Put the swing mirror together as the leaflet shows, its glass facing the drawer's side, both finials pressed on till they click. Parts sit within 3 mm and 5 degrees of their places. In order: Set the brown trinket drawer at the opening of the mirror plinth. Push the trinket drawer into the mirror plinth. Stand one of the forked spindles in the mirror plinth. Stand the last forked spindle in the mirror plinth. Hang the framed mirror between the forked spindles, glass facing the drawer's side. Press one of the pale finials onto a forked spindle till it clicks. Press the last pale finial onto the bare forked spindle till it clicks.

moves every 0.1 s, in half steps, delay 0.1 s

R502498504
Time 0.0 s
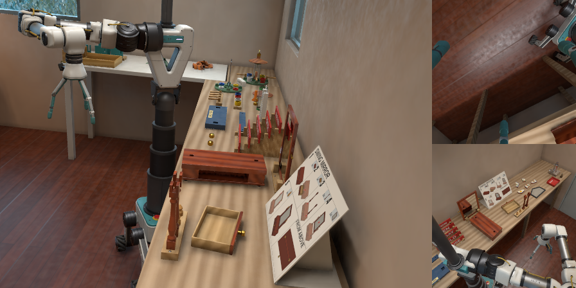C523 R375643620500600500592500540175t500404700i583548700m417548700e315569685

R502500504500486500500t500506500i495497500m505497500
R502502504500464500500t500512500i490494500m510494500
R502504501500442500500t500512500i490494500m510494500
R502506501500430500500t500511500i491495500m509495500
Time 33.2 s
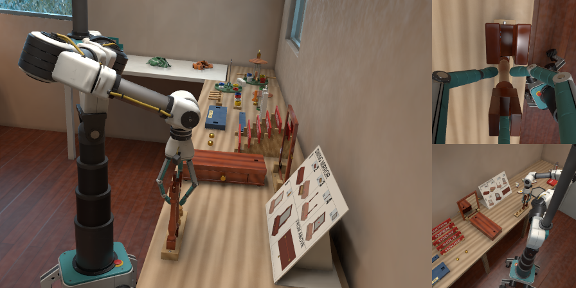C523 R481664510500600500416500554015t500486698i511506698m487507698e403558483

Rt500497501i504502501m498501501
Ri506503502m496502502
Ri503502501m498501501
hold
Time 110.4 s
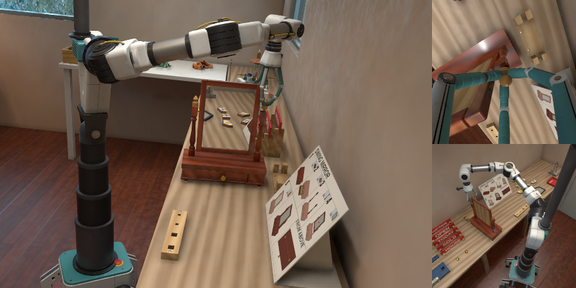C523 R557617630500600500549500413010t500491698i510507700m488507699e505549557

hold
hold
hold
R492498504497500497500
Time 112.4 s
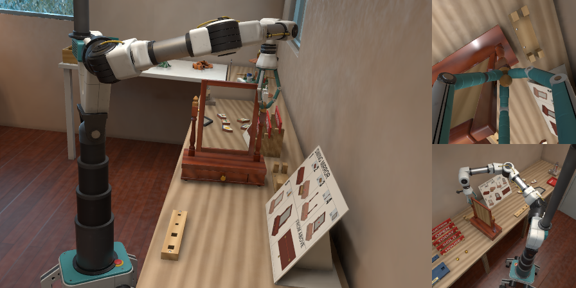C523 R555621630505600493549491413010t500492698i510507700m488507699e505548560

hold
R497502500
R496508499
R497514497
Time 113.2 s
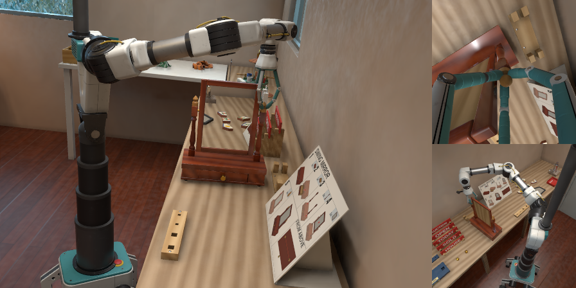C523 R555621630505600493549491413010t500492698i511508699m488508699e505549559

R500526497
hold
hold
R500516497
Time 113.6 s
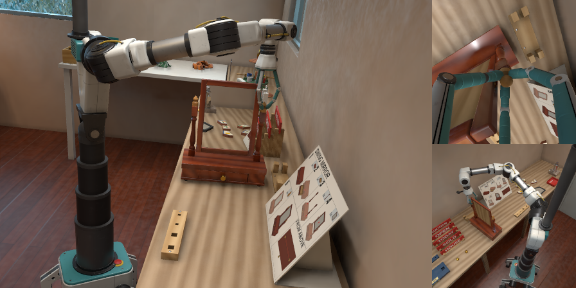C523 R555621630505600493549491413011t500493697i510509699m488509699e505549560

R498508499
R497500500
R497492500499500502500
R496492502
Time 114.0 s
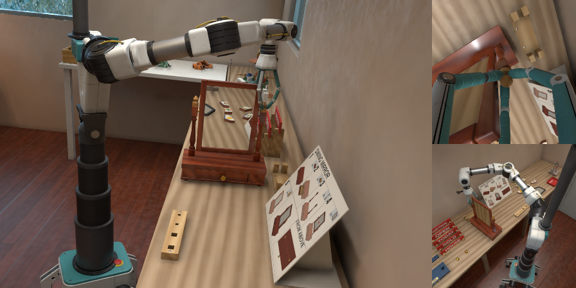C523 R555621630505600492549491413010t500492698i510508700m488508699e505549560

R496492502
hold
hold
hold
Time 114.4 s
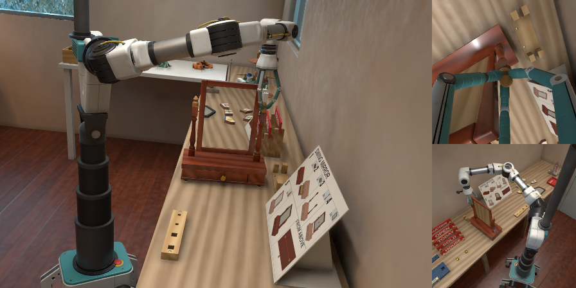C523 R556621630504600492549491413010t500492698i510508700m488508699e505549560

hold
R494496501
hold
hold
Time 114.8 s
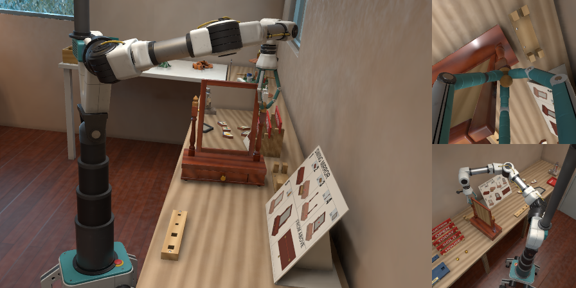C523 R555621630504600492549491413010t500492698i510508700m488508699e505549560

R496496502
hold
Rt500523490i468479482m533480482
Rt500506496i486489492m515490492
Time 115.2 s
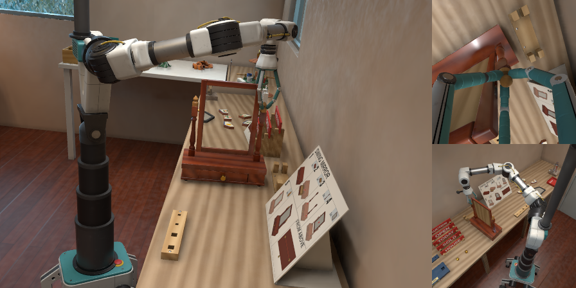C523 R555621630505600492549491413010t500492698i510508700m488508699e505549560

Rt500489501i505501499m497501499
Rt500484502i511505500m491505500
Rt500484503i512507501m489507501
Rt500491501
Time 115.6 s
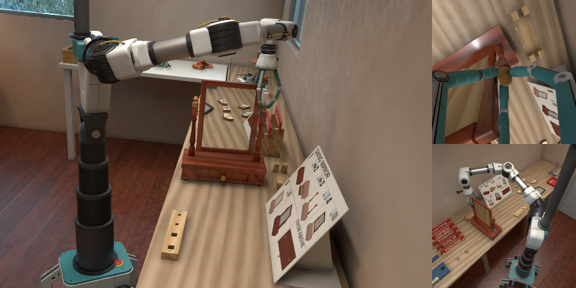C523 R555621630504600492549491413032t500477699i519511699m481511699e505549560

Rt500498500i502501500m497501500
Rt500501500
Rm501499500
Rt500501500
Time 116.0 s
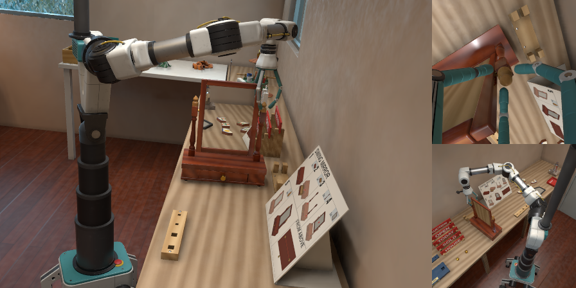C523 R555621630504600492549491413037t500475700i522512699m478512699e505549560

hold
hold
R502478501502500501500t500496500i503502500m497502500
R508458499503500503500t500491500i508505500m492505500
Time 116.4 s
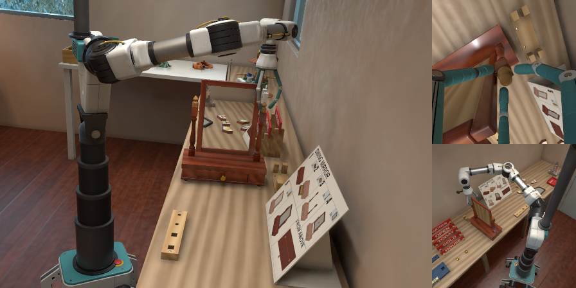C523 R555621630504600492549491413037t500475700i522512699m478512699e505549560

R520438498509500505500t500489500i510506500m490506500
R528426497513500506500i507504500
R525416498513500506500
R516406500
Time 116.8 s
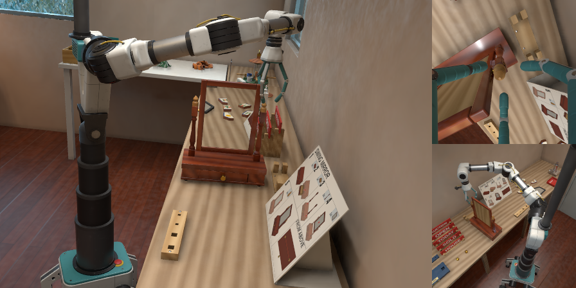C523 R559610630501600498549498413059t500464700i531518699m469518699e505547561

R504398501
R497392503
R496390502
R496392502
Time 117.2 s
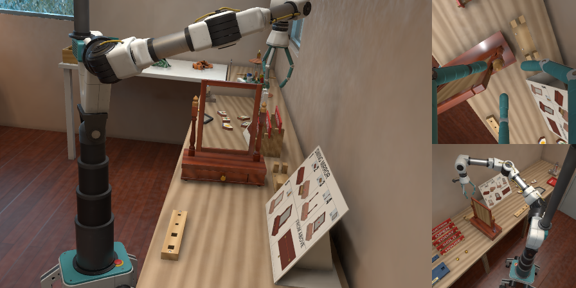C523 R560594630500600500549500413059t500464700i531518699m469518699e503541564

R497406500
R496424502
R496452502
R496472502
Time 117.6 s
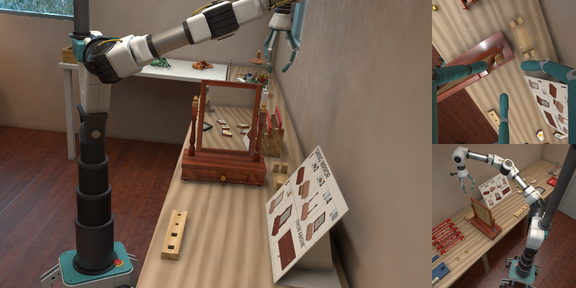C523 R560582630500600500549500413059t500464700i531518699m469518699e501537569

hold
hold
hold
hold
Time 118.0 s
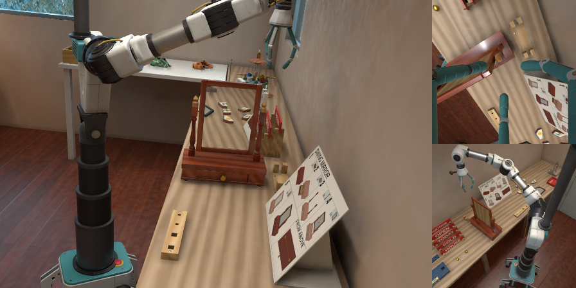C523 R560580630500600500549500413059t500464700i531518699m469518699e501536569

hold
hold
hold
hold
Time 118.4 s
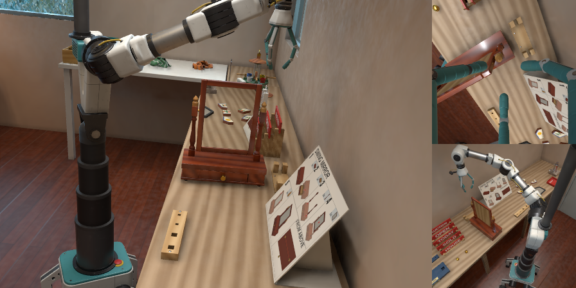C523 R560580630500600500549500413059t500464700i531518699m469518699e501536569

hold
hold
hold
hold
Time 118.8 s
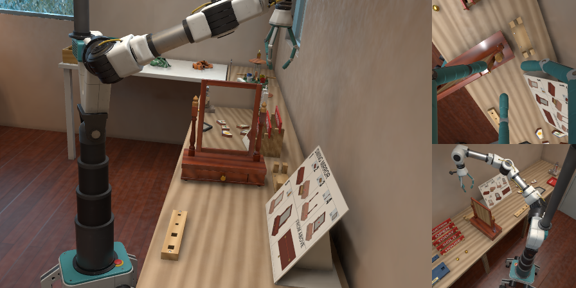C523 R560580630500600500549500413059t500464700i531518699m469518699e501536569

hold
hold
hold
hold
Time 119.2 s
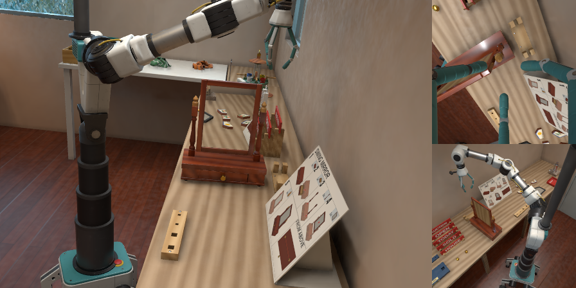C523 R560580630500600500549500413059t500464700i531518699m469518699e501536569

hold
hold
hold
hold
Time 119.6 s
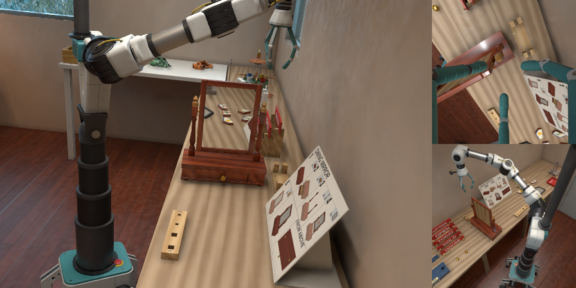C523 R560580630500600500549500413059t500464700i531518699m469518699e501536569

done
